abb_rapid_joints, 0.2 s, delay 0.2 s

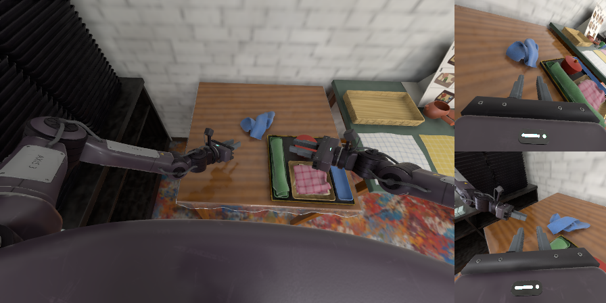R joints 78 82 -124 108 12 30 -116, 459 -214 906, 46 82 -33, 85 -52 -8, 26. L joints 64 33 -124 90 28 -19 -84, 531 -8 791, 65 -61 -44, -52 -79 33, 26. Torso joints 738. Base. Head 3 60. Camera 121 2 1433, 50 3 -87, 5 -100 0
T_ROB_R: MoveAbsJ [77.7,81.6,-124.4,108.2,11.8,29.6,-115.9], vmax, fine, tool0;
T_ROB_R: g_MoveTo 26.0;
T_ROB_L: MoveAbsJ [64.4,32.5,-124.3,90.3,27.5,-19.3,-84.0], vmax, fine, tool0;
T_ROB_L: g_MoveTo 26.2;
Set_torso [738.5];
Set_base [0.0,0.0,0.0];
Set_head [2.9,59.9];

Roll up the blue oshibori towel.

T_ROB_R: MoveAbsJ [74.9,80.4,-124.9,105.9,18.5,32.4,-118.2], vmax, fine, tool0;
T_ROB_L: MoveAbsJ [60.9,28.6,-124.7,84.3,33.9,-20.0,-101.1], vmax, fine, tool0;
Set_torso [739.7];
Set_base [0.0,-0.1,0.0];
